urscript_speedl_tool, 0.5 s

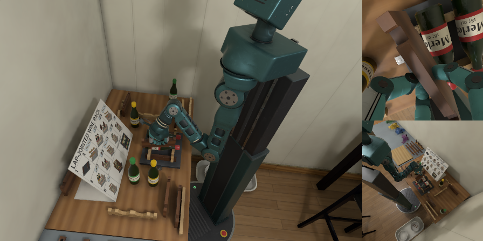R -27 856 691, 0 98 18, 81 -10 58, 5, tips 0 -5 152, 18 11 152, -5 3 151. Base. Camera 1026, 7 71 70, 100 -10 0

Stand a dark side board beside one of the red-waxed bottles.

speedl(in_tool([-0.027, 0.012, 0.043, 0.10, -0.18, 0.31]), a=5)
rq_move(185)
set_thumb([0.000, 0.000, 0.000])
set_index([0.000, 0.000, 0.000])
set_middle([0.000, 0.000, 0.000])
set_base([0.000, 0.000, 0.000])
